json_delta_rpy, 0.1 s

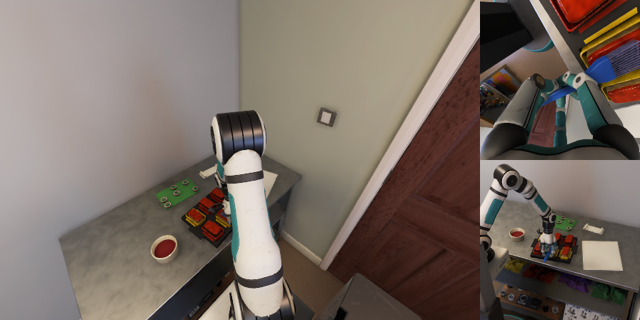R 371 -243 86, -28 -3 -96, 11 -99 0, 22, tips 0 -8 143, 11 -7 146, 14 21 145, -13 21 146, -11 -7 146. Base. Camera 2 124 866, 55 -56 -62, -71 -70 0

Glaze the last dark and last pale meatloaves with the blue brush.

{"arm": {"position": {"x": -9.7, "y": -1.7, "z": 0.2}, "grip": 0.05}}
